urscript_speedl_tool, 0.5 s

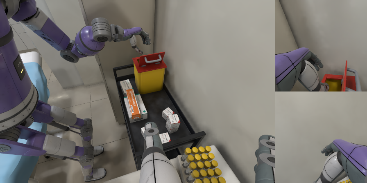R 65 147 63, 34 45 82, 94 -17 -30, 96, tips 15 -12 123, 21 106 124, 4 106 125, -13 107 122. L 18 325 606, 51 86 8, -58 41 -71, 46, tips 15 -17 124, 21 -78 125, 4 -78 125, -12 -77 122. Camera 1297, -3 73 69, 100 5 0

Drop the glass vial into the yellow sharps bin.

speedl(in_tool([0.000, 0.000, 0.000, 0.00, 0.00, 0.00]), a=5) # right
rq_move(0) # right
set_thumb([0.000, 0.000, 0.000]) # right
set_index([0.000, 0.000, 0.000]) # right
set_middle([0.000, 0.000, 0.000]) # right
set_ring([0.000, 0.000, 0.000]) # right
speedl(in_tool([0.026, -0.008, -0.114, 0.01, 0.00, -0.02]), a=5) # left
rq_move(116) # left
set_thumb([0.000, 0.000, 0.000]) # left
set_index([0.000, 0.000, 0.000]) # left
set_middle([0.000, 0.000, 0.000]) # left
set_ring([0.000, 0.000, 0.000]) # left
